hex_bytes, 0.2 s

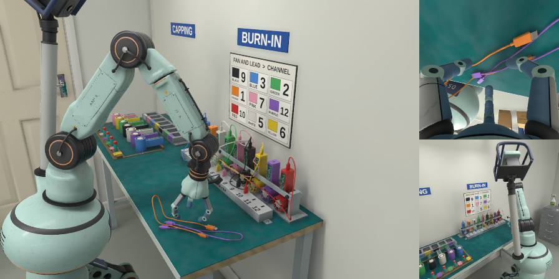R -70 631 941, -21 97 10, 6 11 -99, 68, tips 0 -42 144, 37 21 144, -36 21 144. Base. Camera 683, 0 37 93, 100 1 0

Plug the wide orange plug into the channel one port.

80B807837800800800851800800800800800800800800800800800800
